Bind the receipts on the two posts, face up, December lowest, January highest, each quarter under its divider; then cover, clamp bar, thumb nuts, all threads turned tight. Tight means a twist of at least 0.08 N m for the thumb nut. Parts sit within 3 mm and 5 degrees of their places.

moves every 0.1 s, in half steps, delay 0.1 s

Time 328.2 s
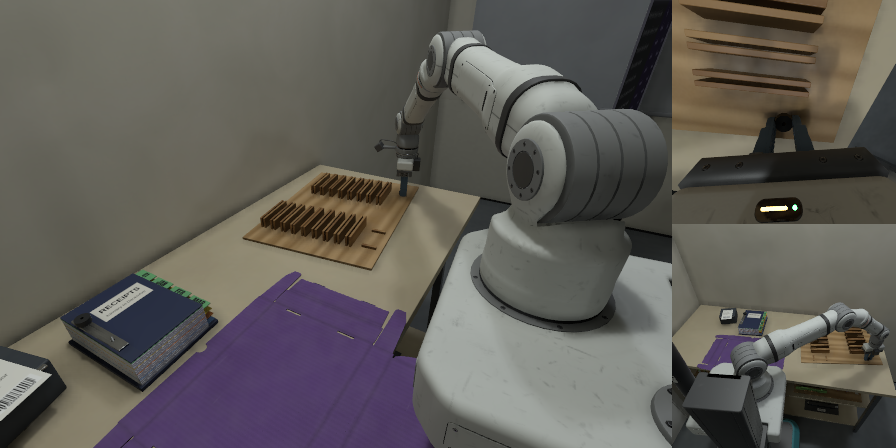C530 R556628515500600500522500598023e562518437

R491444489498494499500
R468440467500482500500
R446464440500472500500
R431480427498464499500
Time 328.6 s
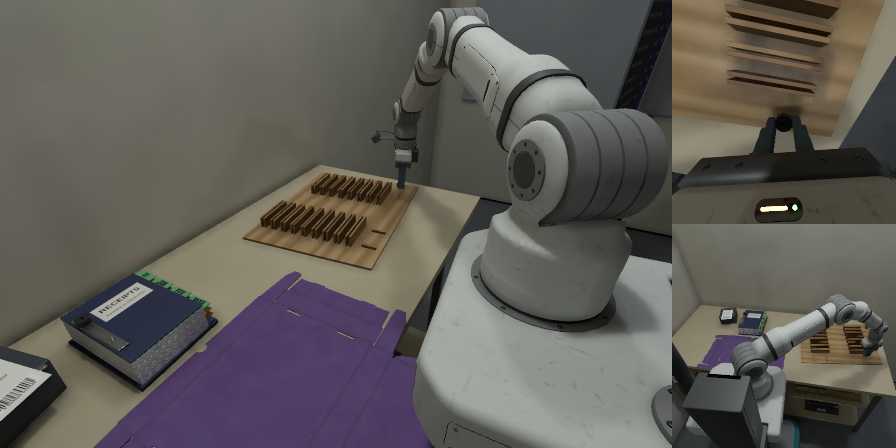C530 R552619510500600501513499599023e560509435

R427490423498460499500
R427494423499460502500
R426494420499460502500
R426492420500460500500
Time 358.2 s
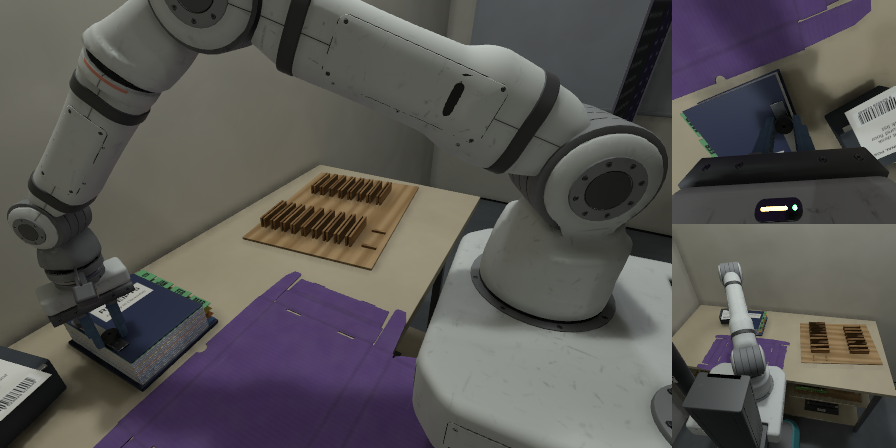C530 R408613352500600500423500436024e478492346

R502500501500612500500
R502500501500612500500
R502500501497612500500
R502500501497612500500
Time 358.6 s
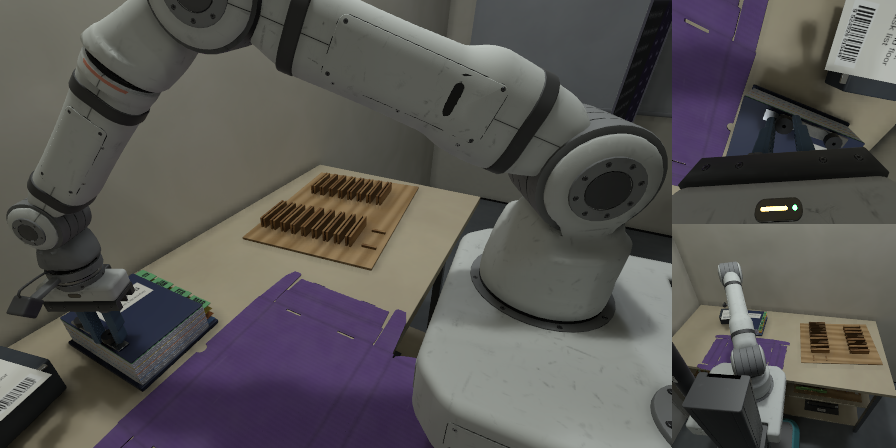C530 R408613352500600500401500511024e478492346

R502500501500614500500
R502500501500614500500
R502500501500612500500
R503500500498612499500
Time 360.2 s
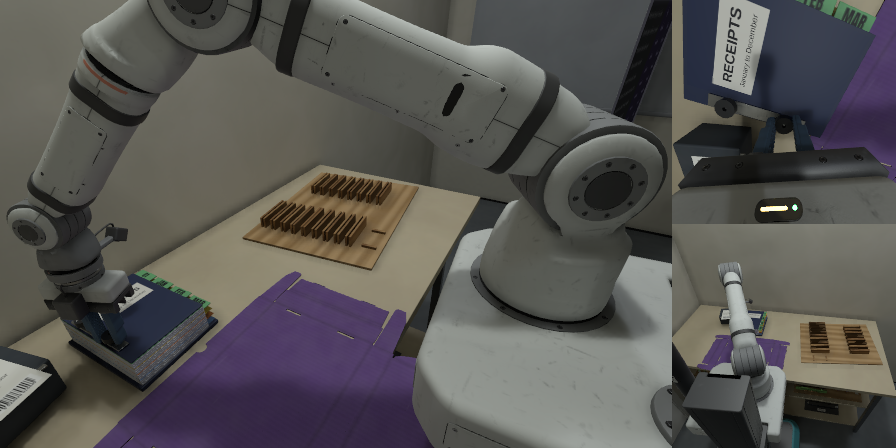C530 R408613352500600500598500481024e477492346

R500500500497612500500
R500500500499612502500
R502500501500614500500
R503500500500604500500
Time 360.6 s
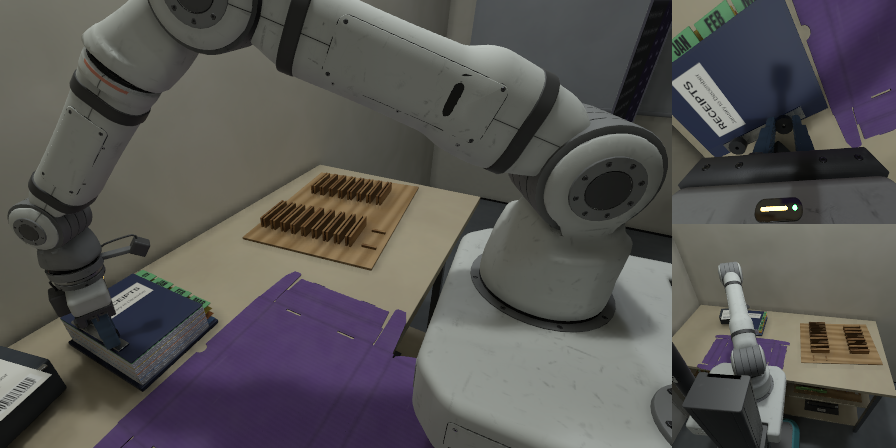C530 R408613352500600500554500416024e477492346

R503500500500564500500
hold
hold
R501500498500500500510
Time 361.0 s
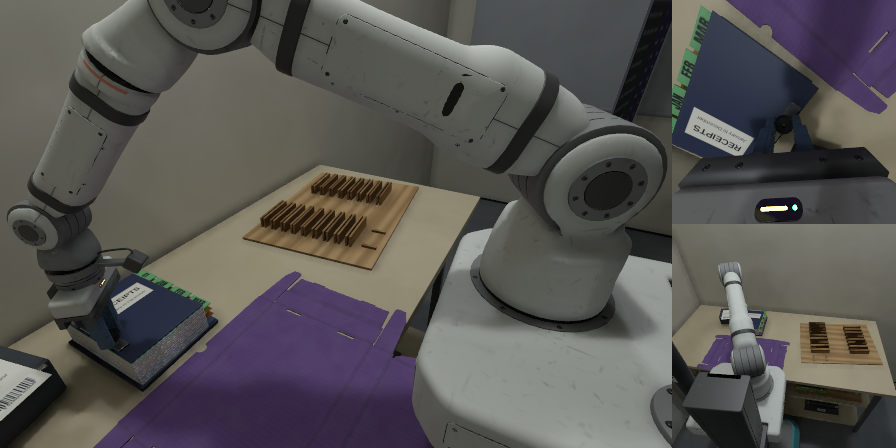C530 R408613352500600500518500402023e478492346

R501500498500500500509
hold
hold
R500498500500498500500
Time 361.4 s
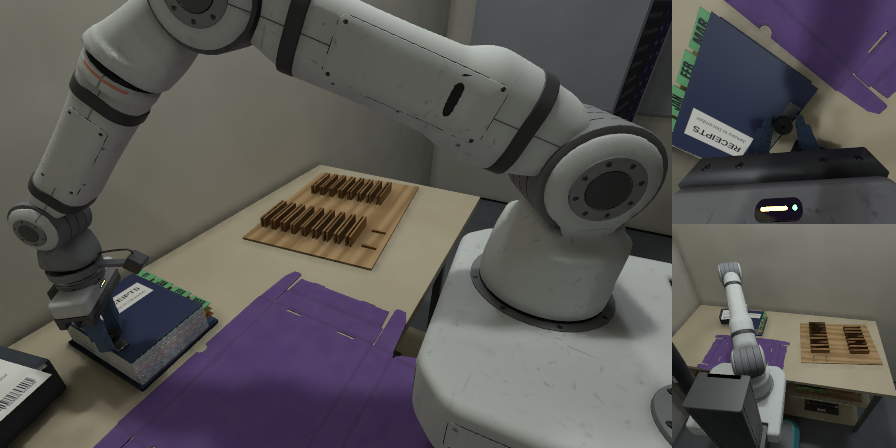C530 R408613352500600500517500402032e477492346

R500498503500472500500
R500498500500430500500
R500500500500400500500
R500500500500392500500
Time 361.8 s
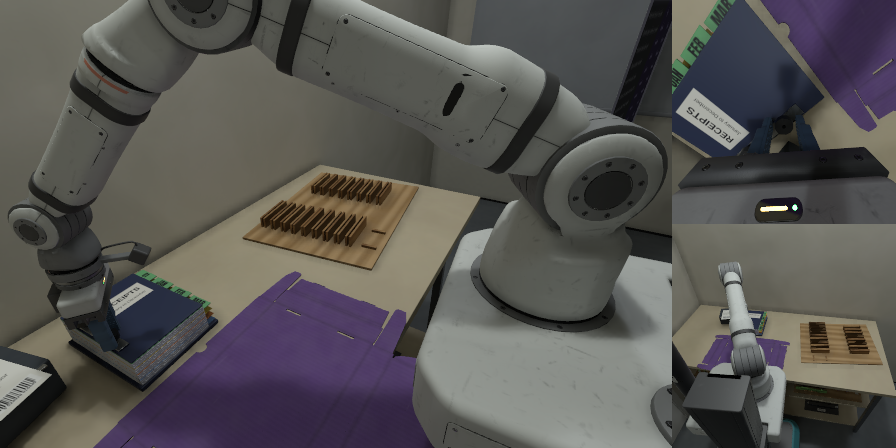C530 R408613352500600500548500412032e478492346

R500500500500392500500
R500500500500390500500
R500500500502390501500
R500500500502390501500
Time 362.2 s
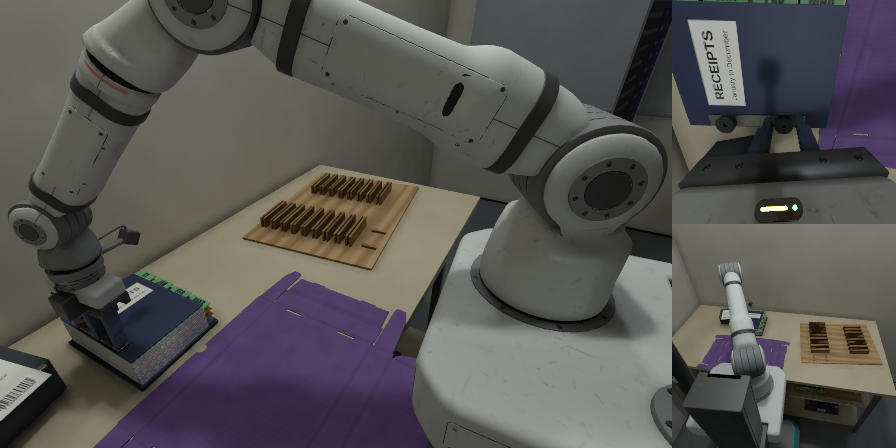C530 R408613352500600500596500471032e477492346

R500498500501390498500
R500498500501390498500
R501500498500390500500
R503500500500390500500
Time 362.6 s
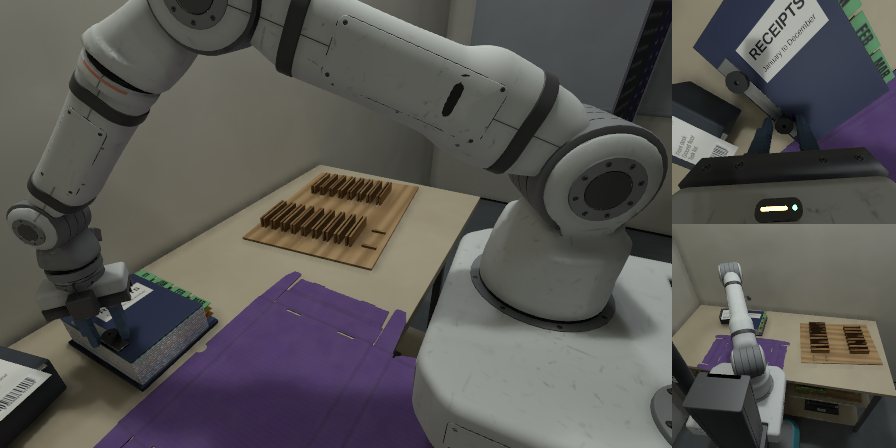C530 R408613352500600500588500548032e477492346

R502498501502392501500
R500498500502392501500
R500500500500390500500
R500500500501390498500
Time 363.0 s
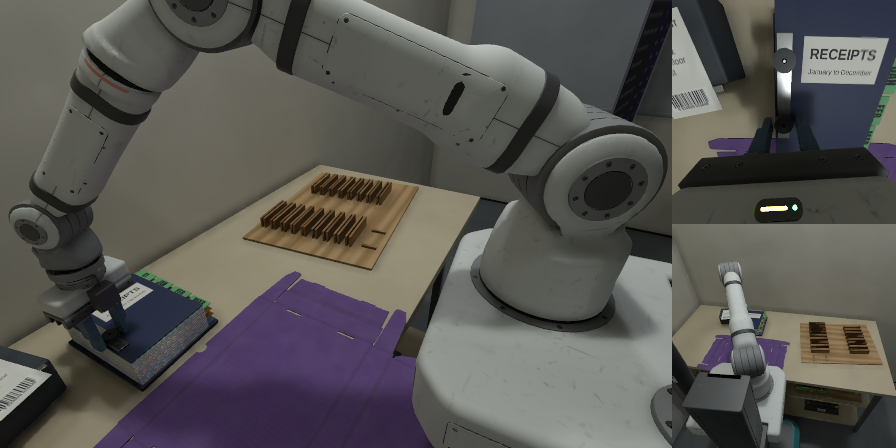C530 R408613352500600500529500596032e478492346

R500500500501418498500
R500500500500460500500
hold
R500500500500500500482
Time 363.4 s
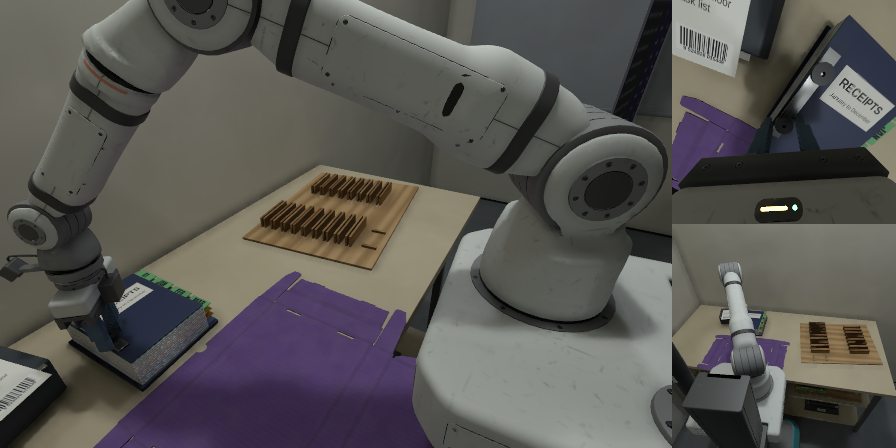C530 R408613352500600500482500598032e477492346

hold
R501498498
hold
hold
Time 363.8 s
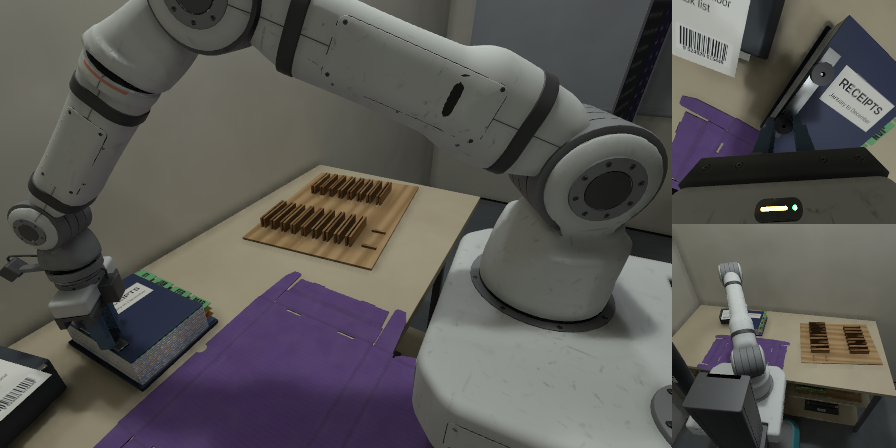C530 R408613352500600500482500598024e477492346

hold
R500498500500500500490
R500498500500524500500
R500498500500564500500
R500498500500590500500
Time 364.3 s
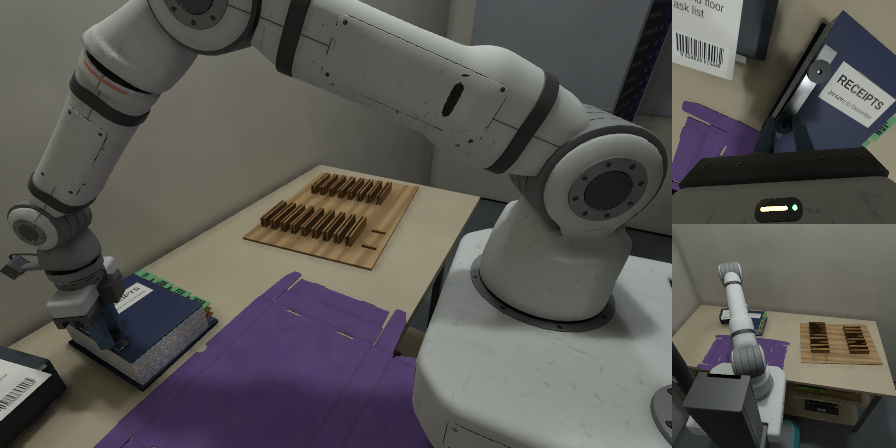C530 R408613352500600500494500600023e477492346

R500498500500598500500
R500498500499600502500
R500498500499600502500
R500498500499600502500
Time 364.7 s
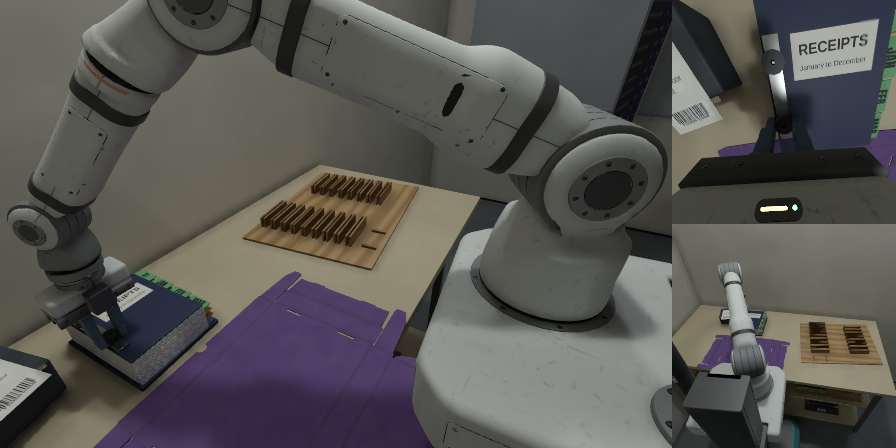C530 R408613352500600500560500580023e477492346

R500498500499600502500
R500498500499600502500
R500498500499600502500
R500498500499584502500
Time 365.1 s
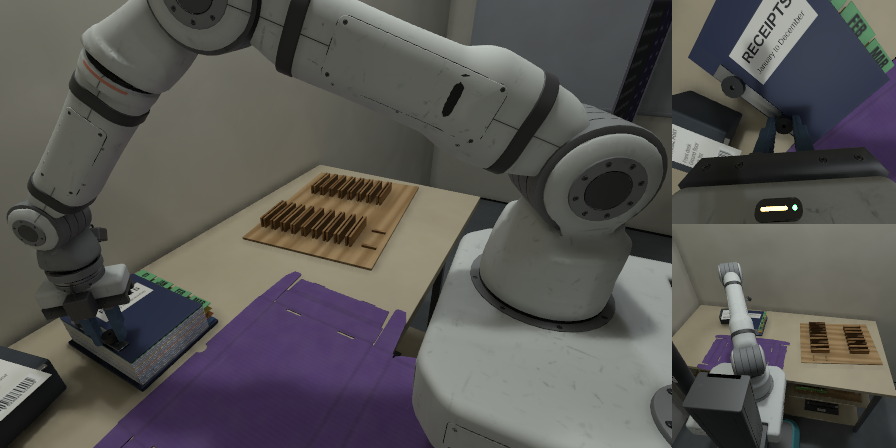C530 R408613352500600500598500521023e477492346

R500498500499556502500
R500498500499538502500
R500498500499532502500
R500498500499532502500
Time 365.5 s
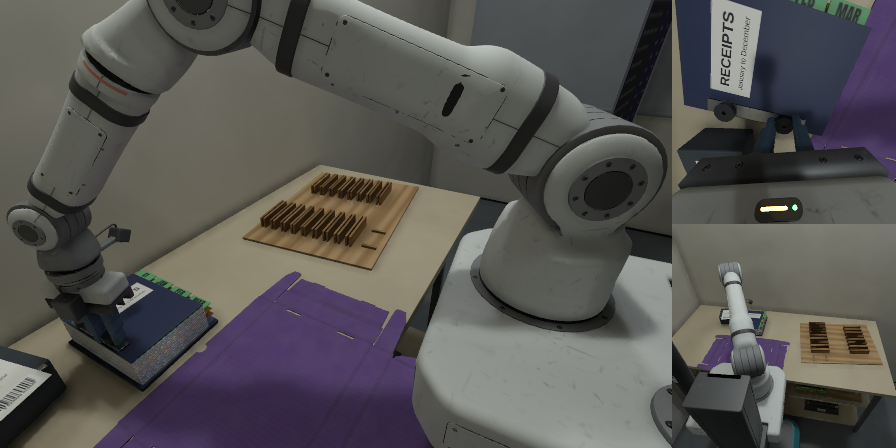C530 R408613352500600500598500481023e477492346

R500498500499530502500
R500498500499530502500
R500498500499532502500
R500498500499528502500
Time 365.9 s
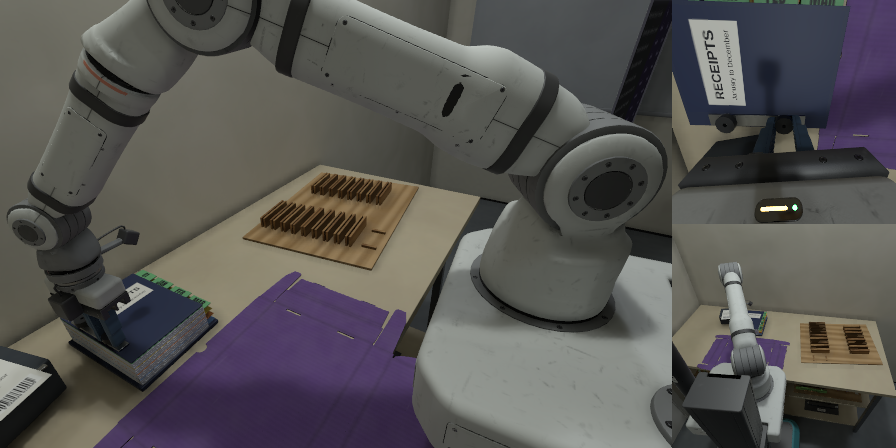C530 R408613352500600500592500460023e477492346

R500498500500520500500
R500498500500514500500
R500498500500512503500
R500498500500514503500
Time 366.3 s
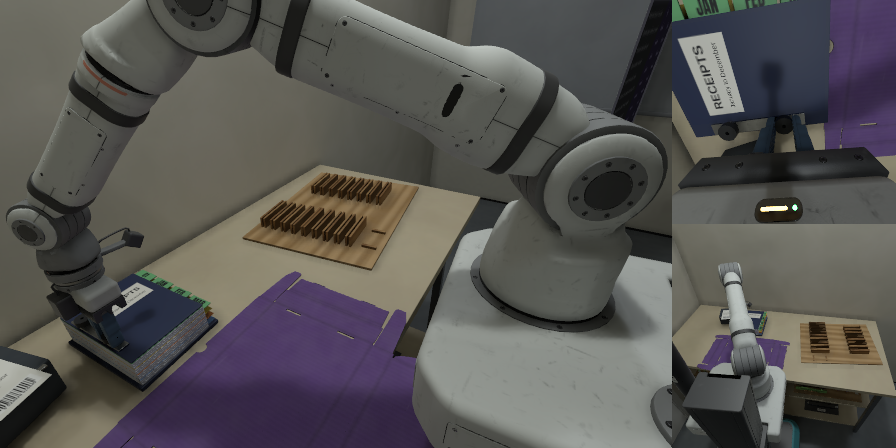C530 R408613352501600500585499447023e477492346

R500498500500514500500
R500498500500514500500
R500498500499514502500
R500498500499514502500
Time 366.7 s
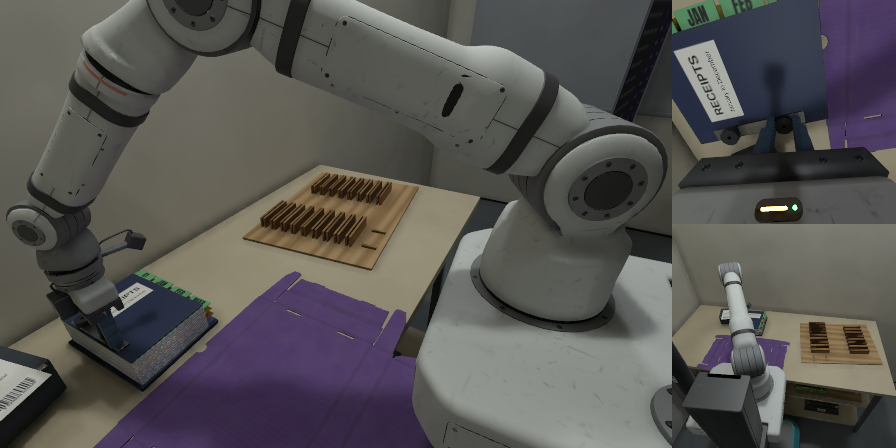C530 R408613352501600500579500439023e477492346

R500498500500512500500
R500498500502512501500
R500498500500514503500
R500498500499514502500
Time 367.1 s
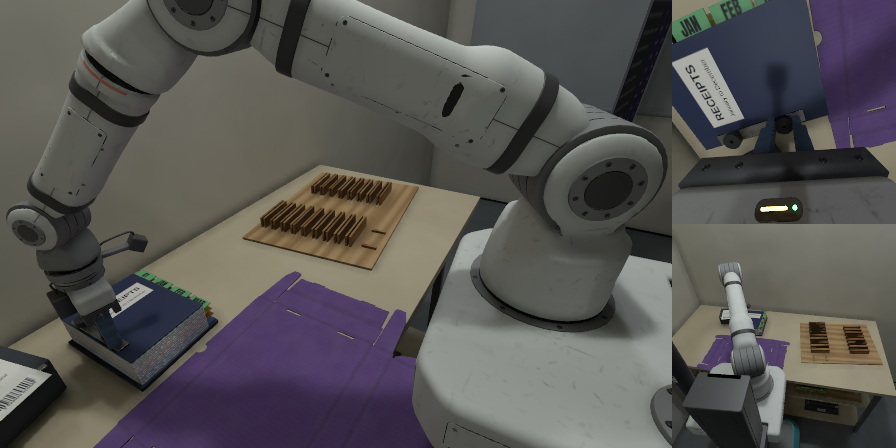C530 R408613352500600500573500432023e477492346

R500498500500514500500
R500498500502514501500
R500498500500514503500
R500498500499512502500
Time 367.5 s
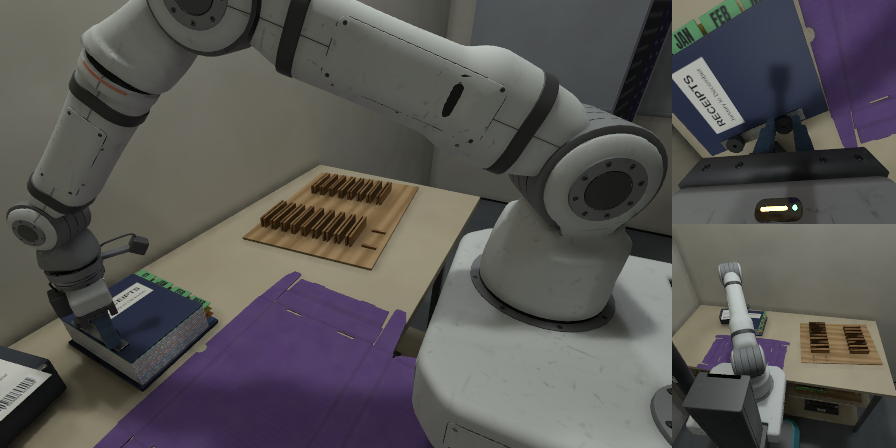C530 R408613352500600500566500425023e477492346

R500498500500512500500
R500498500502514501500
R500498500502514501500
R500498500500514500500
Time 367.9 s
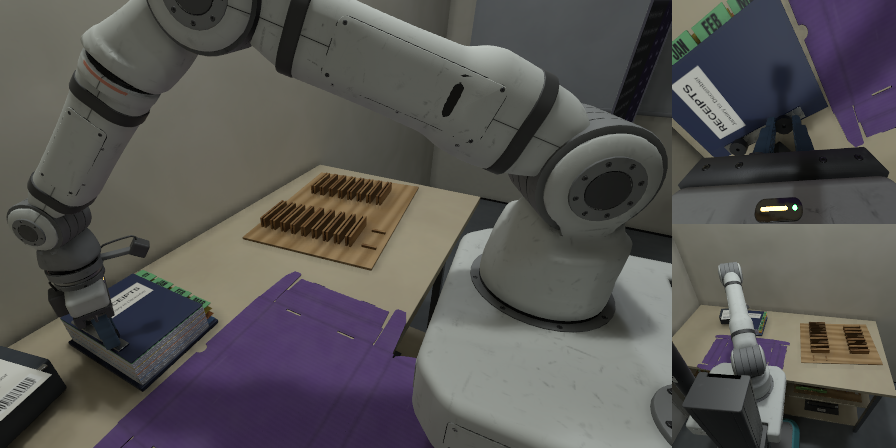C530 R408613352500600500558500419023e477492346

R500498500499514502500
R500498500500514503500
R500498500502514501500
R500498500500512500500
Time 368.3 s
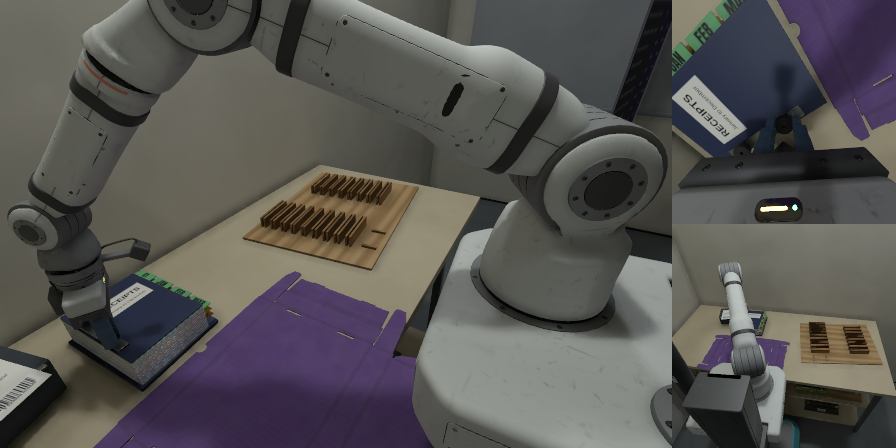C530 R408613352500600500550500413023e477492346

R502498501500512500500
R500498500502514501500
R500498500502514501500
R500498500500514500500
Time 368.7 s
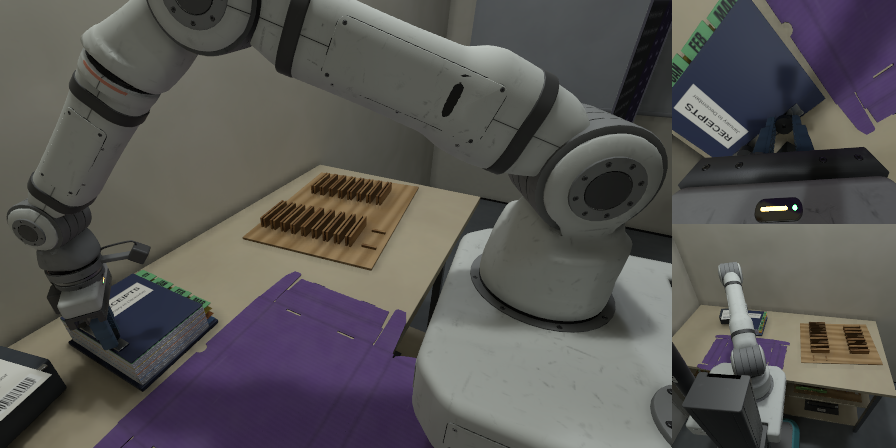C530 R408613352500600500541500409023e477492346

R500498500500514500500
R500498500502514501500
R500498500500514503500
R500498500500512500500
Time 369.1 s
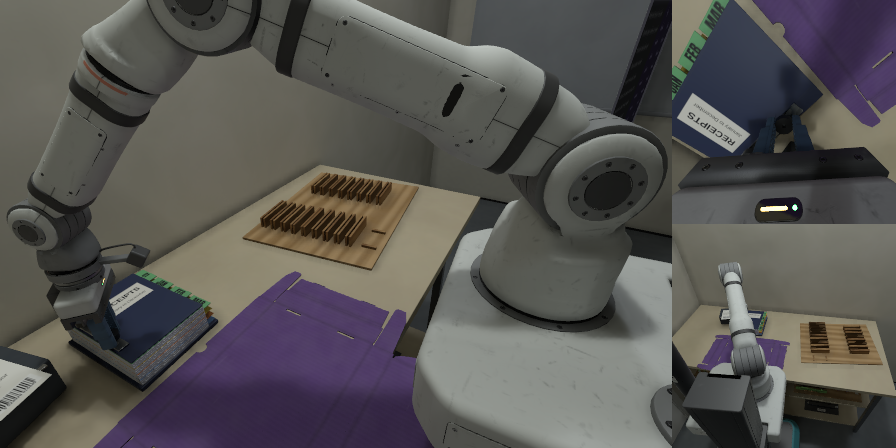C530 R408613352500600500532500405023e477492346

R501498498500512500500
R503498500500514500500
R500498500500514500500
R501498498500510500500
